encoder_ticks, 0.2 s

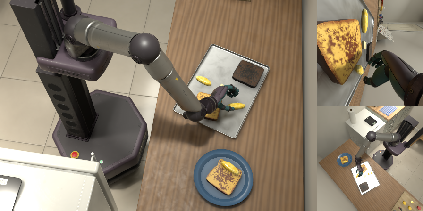R joints 22 66 8 81 -99 -55 -23, 676 5 874, 76 21 -62, -20 98 8, 44, tips 14 17 124, 21 76 125, 4 76 126, -13 77 121, -28 79 110. Torso joints 738. Base. Camera 629 -867 2355, -14 46 -88, 96 26 -2
2301,2799,2141,2969,926,1426,1789,44,14,17,124,21,76,125,4,76,126,-13,77,121,-28,79,110,738,0,0,2048

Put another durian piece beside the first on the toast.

2290,2823,2134,2931,914,1424,1810,44,15,17,124,21,76,125,4,76,125,-13,77,121,-28,78,110,738,0,0,2048
